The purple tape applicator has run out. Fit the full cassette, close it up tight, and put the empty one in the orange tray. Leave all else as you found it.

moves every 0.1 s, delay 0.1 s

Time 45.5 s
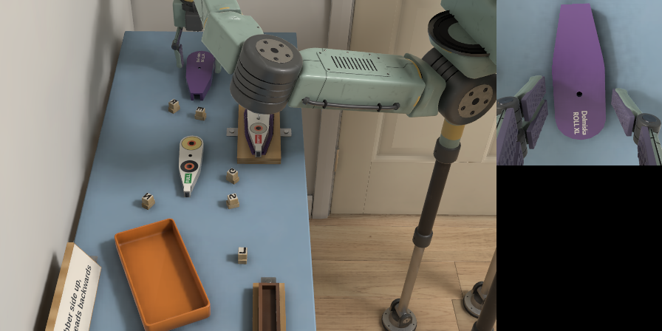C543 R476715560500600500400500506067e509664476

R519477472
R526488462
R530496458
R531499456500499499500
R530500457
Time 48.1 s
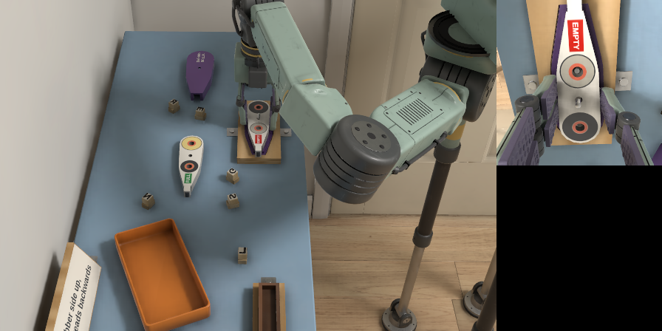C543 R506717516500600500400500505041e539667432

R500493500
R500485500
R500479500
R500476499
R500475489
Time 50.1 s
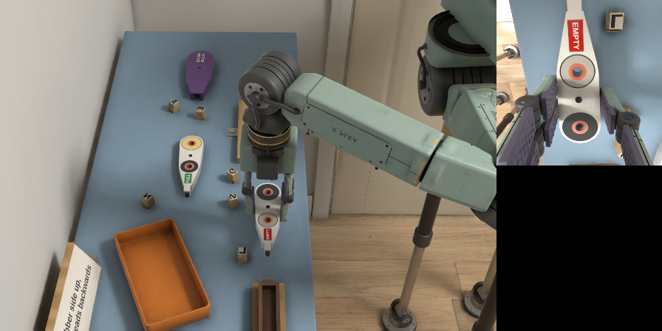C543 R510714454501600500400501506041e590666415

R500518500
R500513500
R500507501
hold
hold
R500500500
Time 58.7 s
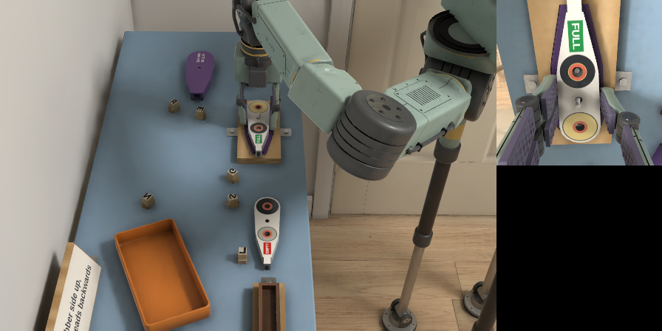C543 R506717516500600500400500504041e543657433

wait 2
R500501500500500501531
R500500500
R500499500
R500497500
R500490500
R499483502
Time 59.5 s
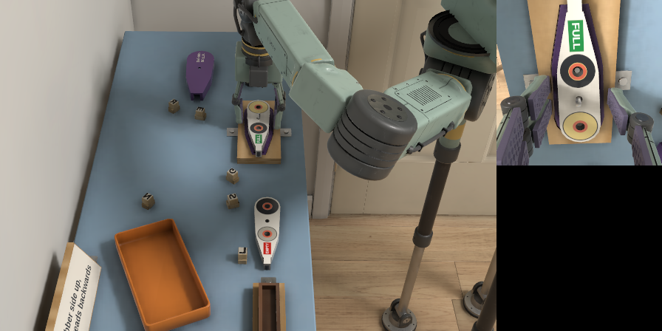C543 R507717516500600500400500504063e543657433

R492478511e488495511
R484477522e472503520
R476484534e463503530
R472493540
R471498542500501500500
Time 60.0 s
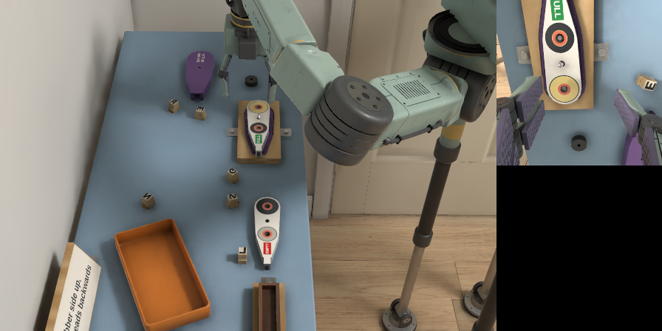C543 R500706525500600500400500504072e534656441

R470500542
R470501542
R471501541
R474503538
R476506533
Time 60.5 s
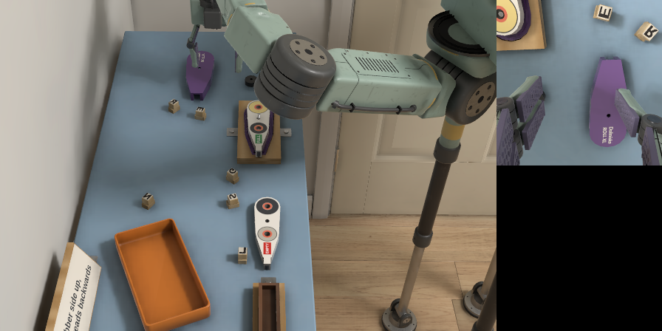C543 R485706547501600500400501505072e517654464

R481510525
R486514519
R492515510500500501500
R497513504
R499507501
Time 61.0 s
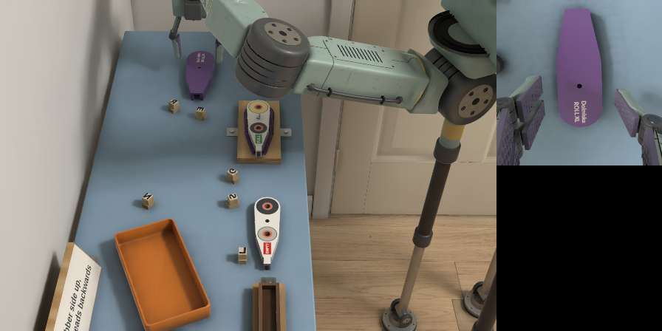C543 R476711560500600500400500505072e511657477

R500502500
hold
hold
R500506500
R500513500
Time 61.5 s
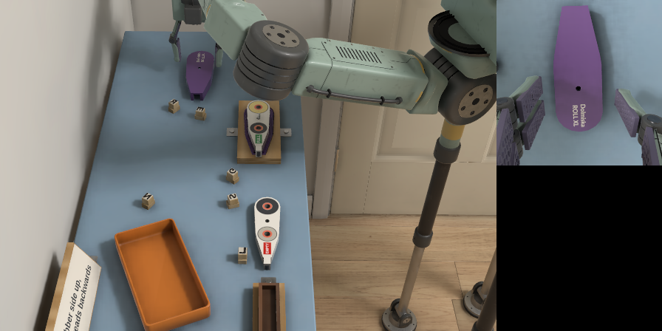C543 R476713560500600500400500505072e510658477

R500515500
R500513500
R500512500
R500510500
hold
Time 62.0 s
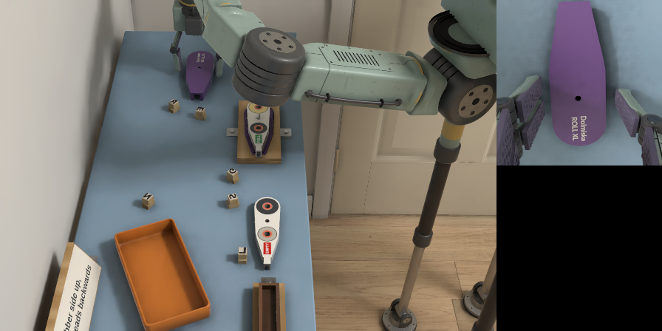C543 R476720560500600500400500505073e509661476

hold
hold
R500500500500500500475
hold
hold
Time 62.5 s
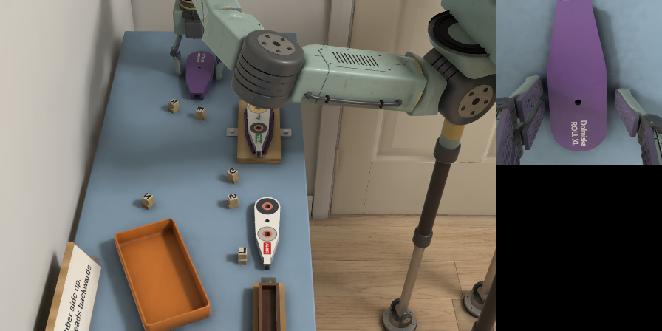C543 R476721560500600500400500505070e509662476

hold
hold
hold
hold
hold
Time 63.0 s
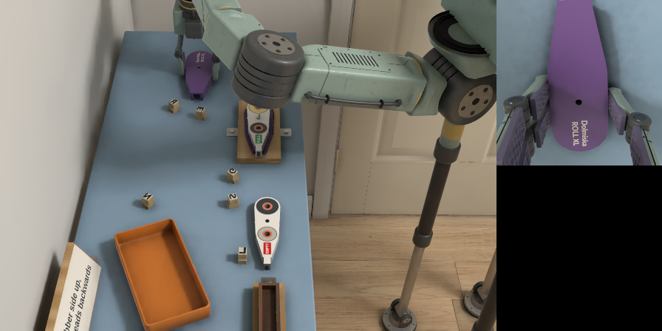C543 R476721560500600500400500505055e509662476

R500495500
R500486500
R500475499
R501464498
R507464489
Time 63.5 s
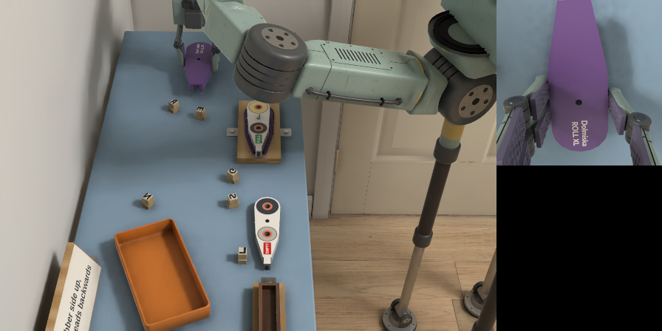C543 R476714560500600500400500505055e510659476

R518473475
R526485464
R528494460
R529499459
R529500459
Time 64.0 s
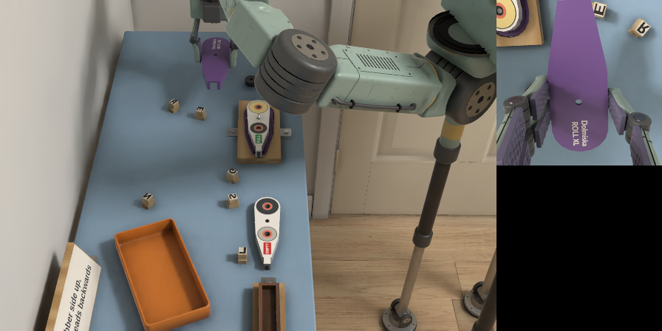C543 R487703544499600500400499505055e519653462

R529500459500499499500
R529501460
R527504462
R524507465
R519511473
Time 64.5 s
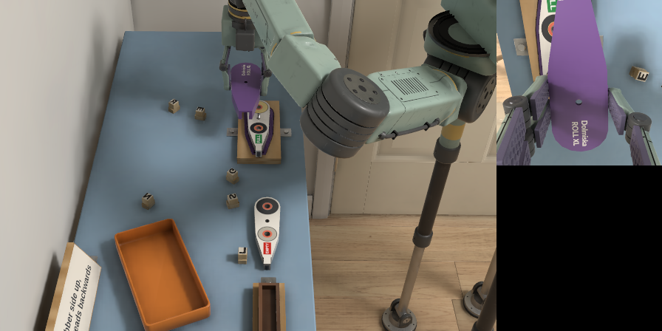C543 R502704523499600500400499504055e535655441

R513516482
R507518490
R503516496
R501510499
R500504500
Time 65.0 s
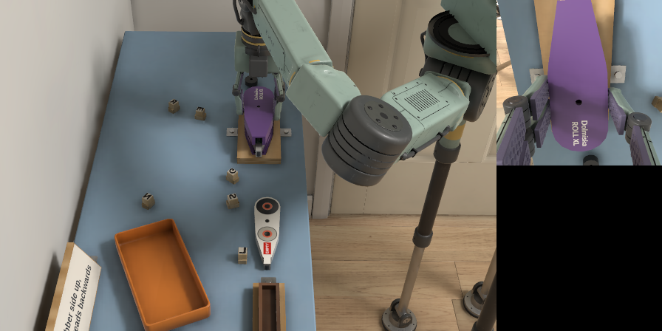C543 R507712516500600500400500504055e542660433

R500501500
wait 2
R500501500
R500504500
R500507501
R500507501
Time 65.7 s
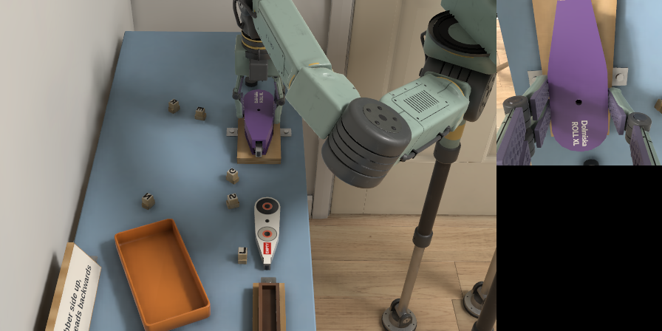C543 R507714516500600500400500504055e542660433

R500507500
R500506500
R500505500
R500504500
R500504500
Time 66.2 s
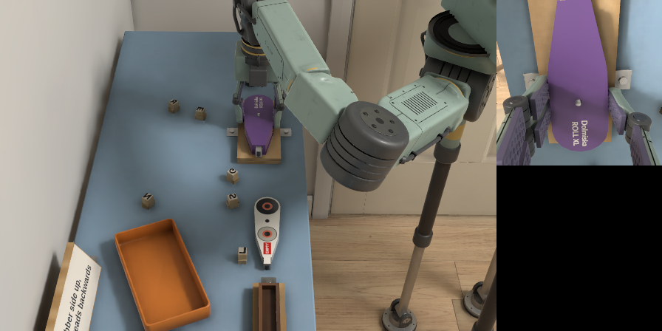C543 R507717516500600500400500504055e541662433

hold
R501501500
R500502499
R500503499
R499503500
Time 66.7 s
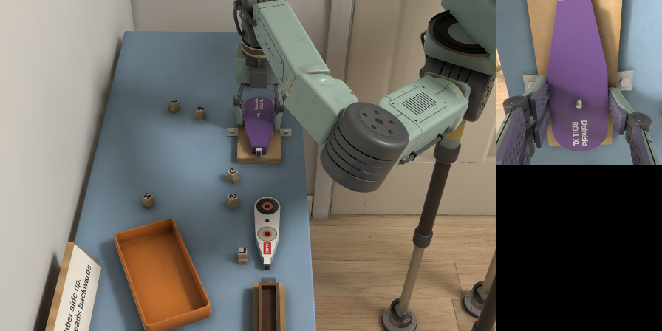C543 R507718516499600500400499504055e541662433

hold
hold
hold
hold
R500500500500500500511
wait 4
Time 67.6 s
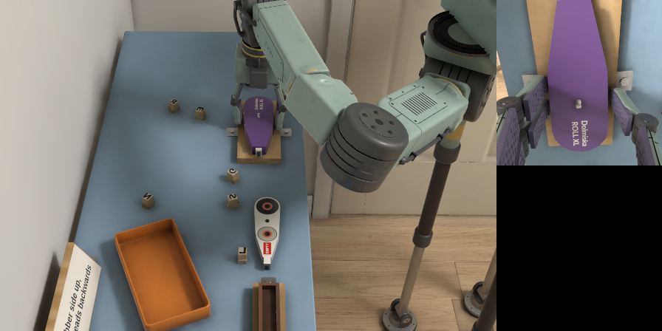C543 R507718516500600500400500504067e541662433

hold
R500496500
R500488500
R499480505500495500500
R498475514500485500500
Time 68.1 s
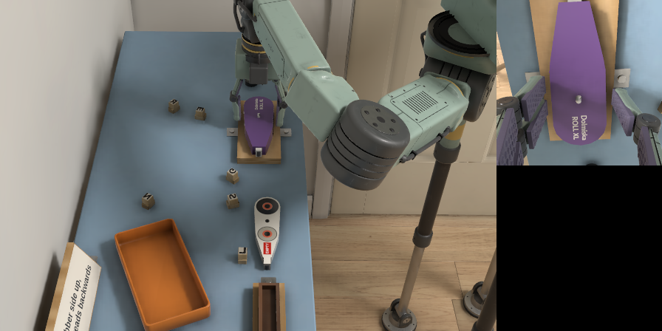C543 R507714516500600500400500504067e541661433

R497477523500476499500e485483519
R497486530500469499500e478489524
R496494534500464500500e474494526
R497498534500463500500e474498527
R497500534500463500500e473504528
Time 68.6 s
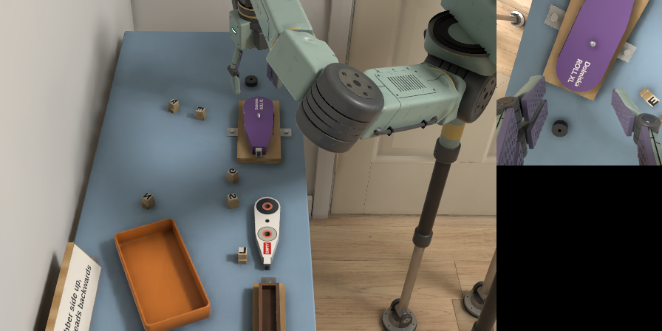C543 R505706531500600500412500453067e533654443

R496501534500464500500e477500528
R496502532500467500500e478503527
R497504529500469501500e482501525
R498508525500473501500e486501521
R498511521501477500500e487507517
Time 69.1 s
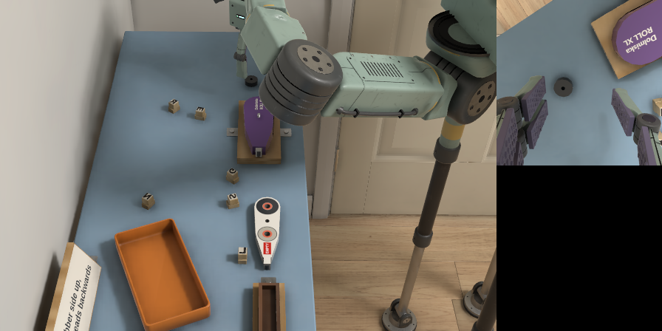C543 R503707548500600499456499410067e521655458

R498512514501485500500e489512510
R499514508500492500500e492511505
R500511503500497500500
hold
hold
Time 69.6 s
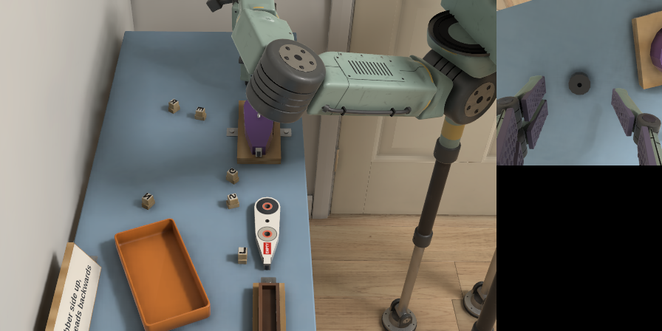C543 R503713553500600500474500403067e516658464

hold
hold
R501506500500500500478
R501513500
R500515500
R500513500
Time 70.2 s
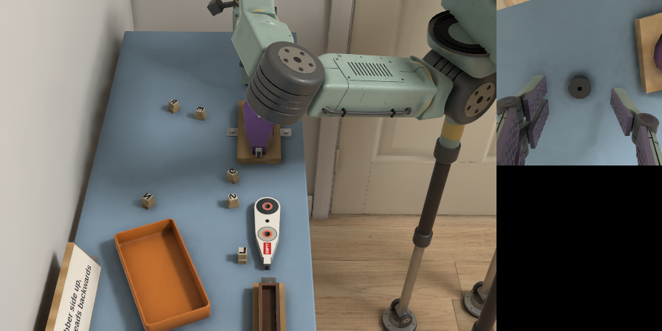C543 R503716553500600500474500403061e515659464

R501512500
R500509500
R500505500
hold
hold
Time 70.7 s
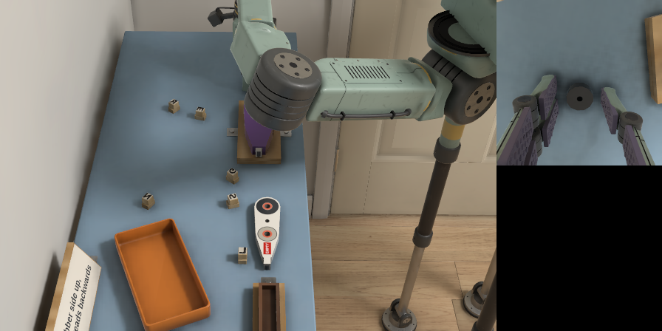C543 R503721553500600500474500403045e515662463

hold
R500500500500500500476
hold
hold
hold
hold
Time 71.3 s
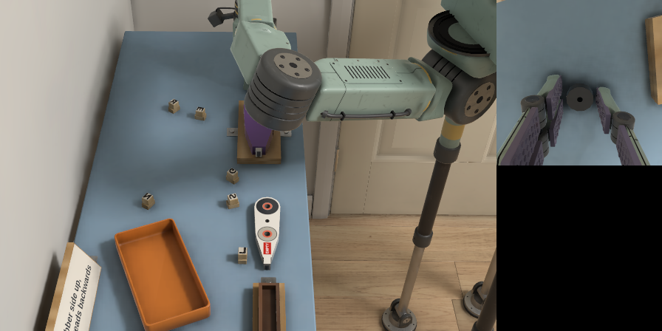C543 R503721553500600500474500403030e515662463

hold
hold
hold
R500495500
R500485500
R500472497500498500500
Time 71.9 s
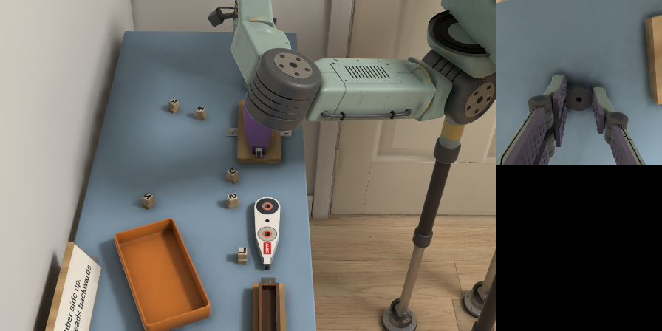C543 R503721553500600500474500403025e515661463

R500461494500494501500
R501462486500485500500
R503476474500473500500e519487479
R504489466500465500500e518503471
R504495463500462499500e520505469
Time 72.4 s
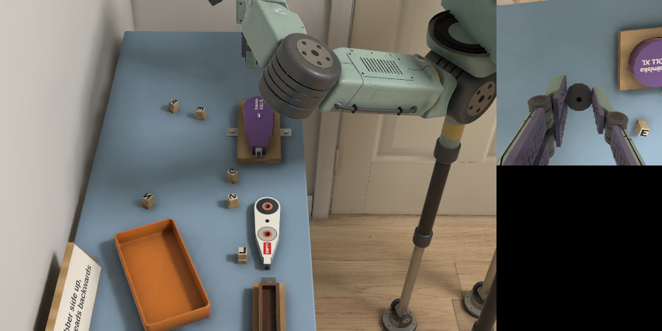C543 R504705547499600500496500400025e521653458

R503499464500462499500e525497471
R504500464499462499500e530491472
R504502466499464500500e525501474
R503503468500466500500e520511476
R502506473500471499500
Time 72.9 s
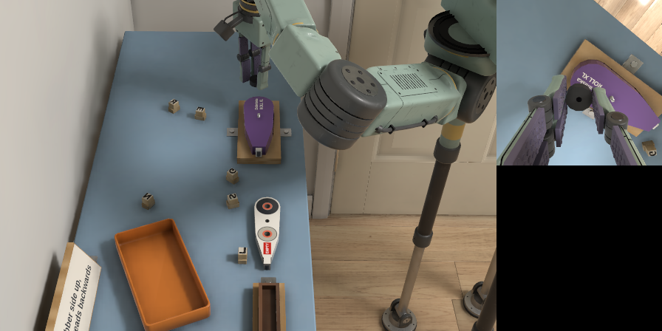C543 R506704527499600500562500422025e535653442

R503509477500476499500
R502511484499483500500
R501512490499489500500
R500510495
R500505498500498500500
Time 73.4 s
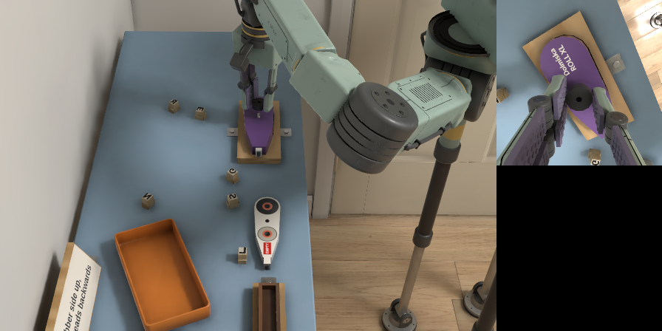C543 R507708516500600500588500452025e543655434

hold
hold
hold
R500501500
R500503500
R500504500
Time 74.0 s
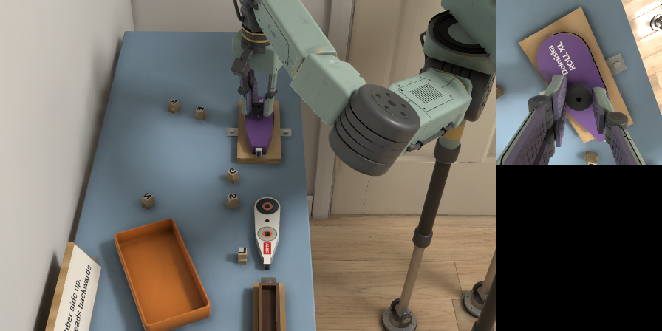C543 R507710516500600500589500454025e544655434

R500504501
R500504501
R500504500
R500503500
R500502500500504500500
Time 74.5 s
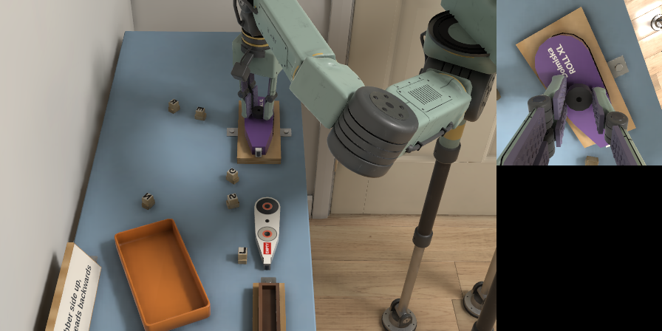C543 R507712516500600500589500454025e543656434

R500502500500520500500
R500502500500537500500
R500502500500546500500
R500501500500548500500
R500501500500548500500
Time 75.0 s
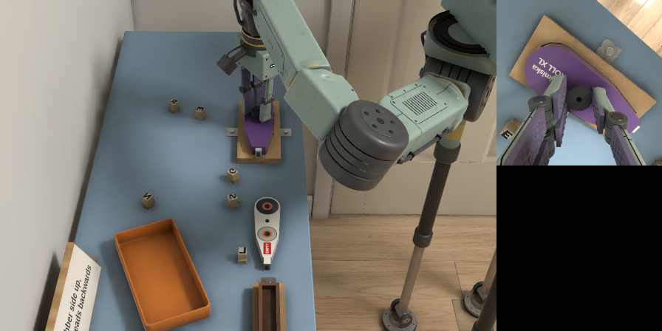C543 R507712516500600500552500415025e541662433

R500501500500548500500
R500502500500544500500
R500502500500528500500
hold
hold
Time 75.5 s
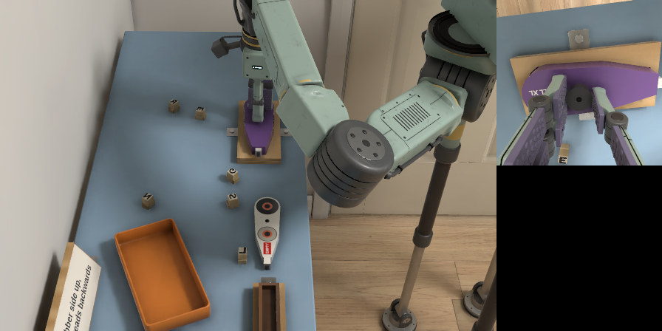C543 R507712516500600500487500401025e537670433

R500501500500504500500
R500501500500523500500e507485499
R499502500500543500500e507484499
R499502500500553500500e504492499
R499502500500556500500e500501500
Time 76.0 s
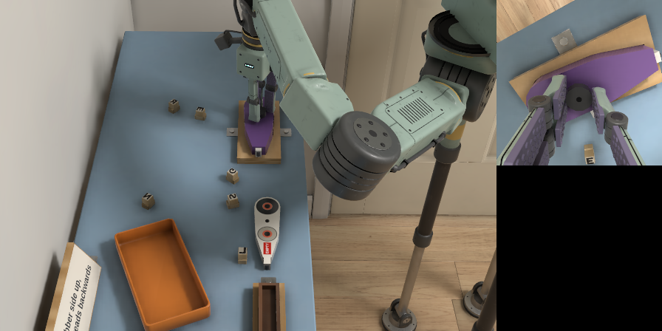C543 R507712516500600500447500415025e539666433

R499502500500555500500e500501500
R499502500500556500500e499502500
R500502500500557500500e500501499
R500502500500555500500e499503500
R500502500500557500500e500501500
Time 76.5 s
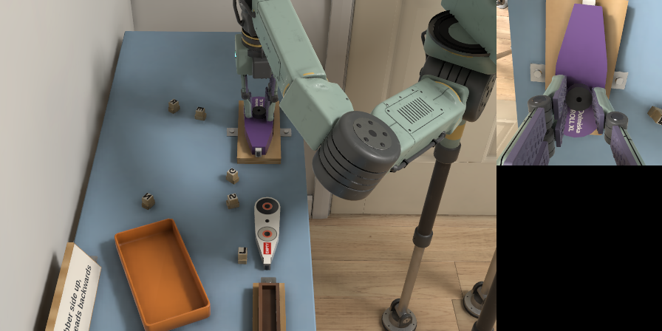C543 R507712516500600500400500501025e539666433

R500502500500557500500e499503500
R500502500500556500500e500500500
R500502500500556500500e499502500
R500502500500556500500e500500500
R500502500500556500500e499503500
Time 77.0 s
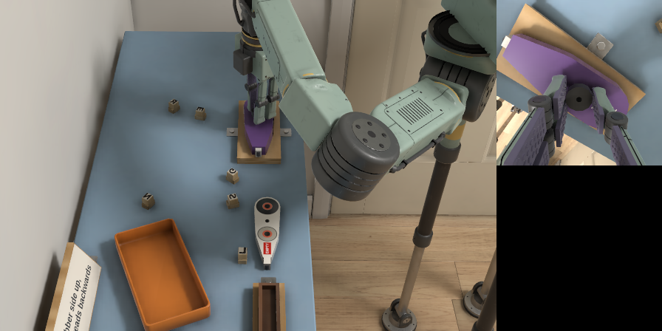C543 R507712516500600500450500587025e539667433

R500502500500556500500e500502499
R500502500500556500500e500502499
R500502500500556500500e503496498
R500502500500556500500e500502499
R500502500500556500500
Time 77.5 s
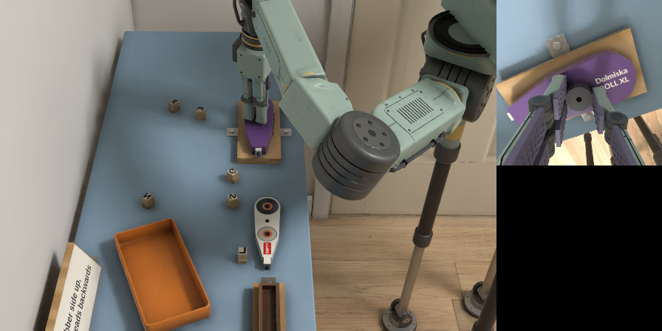C543 R507712516500600500549500587025e539666433

R500502500500552500500
R500502500500533500500
R500502500500513500500
hold
hold
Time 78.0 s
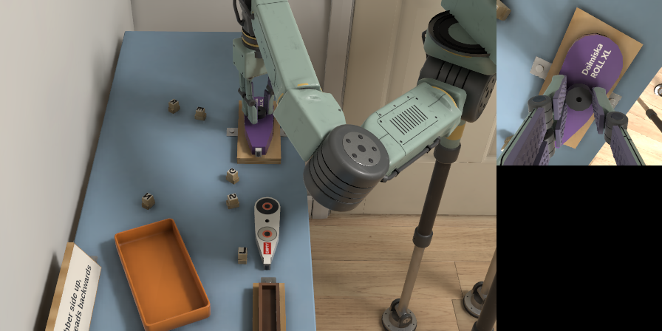C543 R507712516500600500590500544025e536673433

R500500500
hold
hold
hold
R500500500500500500510
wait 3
R500500500500498500500
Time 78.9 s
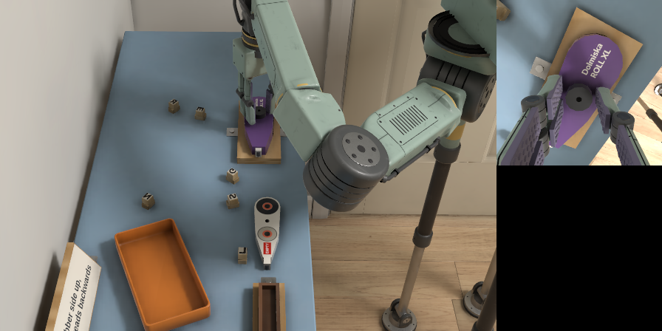C543 R507712516500600500590500544035e536673433

R500501500500481500500
R500502500500460500500
R500501500501448500500
R500500500501445500500
R500499500500443500500e512472501
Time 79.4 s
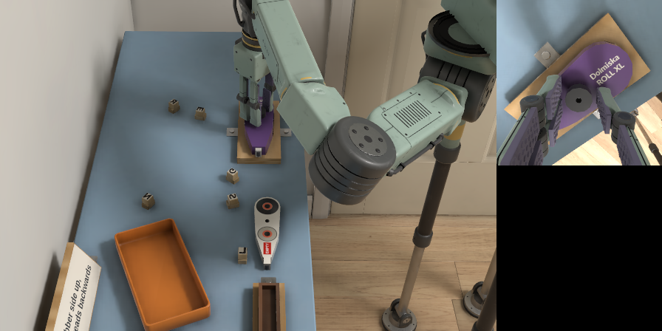C543 R507713516500600500559500581035e538668433

R500499501500444500500
R499500500500444500500e509480502
R500500500500443500500e505490500
R500500500500445500500e499502499
R500500500501444500500e502499499
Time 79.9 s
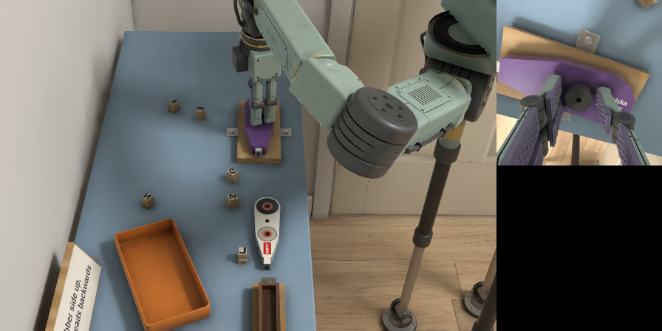C543 R507713516500600500460500592035e543656434

R499500500501444500500e501500499
R500499499500445500500e502497500
R500500500500445500500e499501501
R500500500500444500500e499502500
R500500500500444499500e499501500
